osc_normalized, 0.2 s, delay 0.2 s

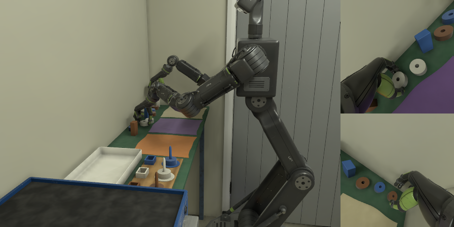R 578 -383 123, 0 0 -100, 100 0 0, 42, tips 15 18 125, 24 76 125, 7 75 125, -10 40 66, -21 39 59. L 582 -69 24, 0 -1 -100, -97 25 0, 40, tips 15 -17 124, 24 -73 126, 7 -72 125, -9 -40 58, -21 -40 52. Base. Camera 135 1478 532, 18 -94 -28, -98 -18 -2

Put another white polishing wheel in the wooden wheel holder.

[0.000, 0.000, 0.000, 0.000, 0.000, 0.000, 0.12, 0.000, 0.000, 0.000, 0.000, 0.000, 0.000, 0.000, 0.000, 0.000, 0.000, 0.000, 0.000, 0.000, 0.000, 0.000, -0.019, 0.050, 0.227, 0.000, 0.000, 0.000, 0.47, 0.000, 0.000, 0.000, 0.000, 0.000, 0.000, 0.000, 0.000, 0.000, 0.000, 0.000, 0.000, 0.000, 0.000, 0.000, 0.000, 0.000, 0.000]
